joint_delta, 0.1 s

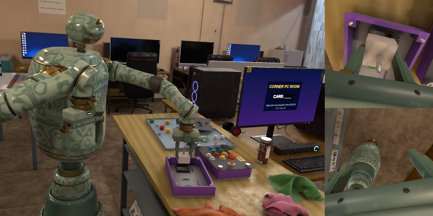R joints -41 77 70 131 157 -146 114, 274 -436 1110, 0 1 -100, -40 -92 -1, 110. L joints 87 2 -98 58 115 -94 11, 544 8 923, -1 0 -100, 96 28 -1, 51. Torso joints 362. Base. Camera 621 -1161 1463, -15 95 -27, 98 18 7

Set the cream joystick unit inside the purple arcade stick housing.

L492498499494492507494490 B500500500
